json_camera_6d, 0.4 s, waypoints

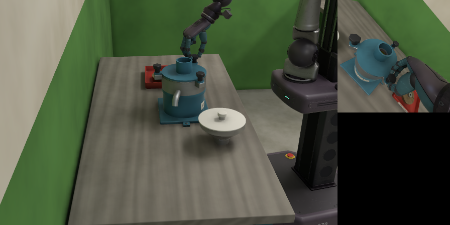R 99 -219 1640, 1 88 47, -94 17 -29, 23, tips 14 28 124, 24 66 125, 6 66 125, -9 40 58, -21 40 53. Base. Camera 784, 0 -88 -48
{"arm": {"position": [0.099, -0.219, 1.640], "rotation": [0.339, 0.442, -0.830, -0.941, 0.173, -0.292], "gripper": 0.023, "thumb": [0.014, 0.028, 0.124], "index": [0.024, 0.066, 0.125], "middle": [0.006, 0.066, 0.125], "ring": [-0.009, 0.040, 0.058], "little": [-0.021, 0.040, 0.053]}, "base": [0.000, 0.000, 0.000]}

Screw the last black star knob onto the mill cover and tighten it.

{"arm": {"position": [0.098, -0.218, 1.641], "rotation": [-0.211, 0.463, -0.861, -0.978, -0.093, 0.189], "gripper": 0.008, "thumb": [0.018, 0.055, 0.114], "index": [0.022, 0.051, 0.121], "middle": [0.006, 0.054, 0.120], "ring": [-0.010, 0.042, 0.057], "little": [-0.021, 0.041, 0.052]}, "base": [0.000, 0.000, 0.000]}
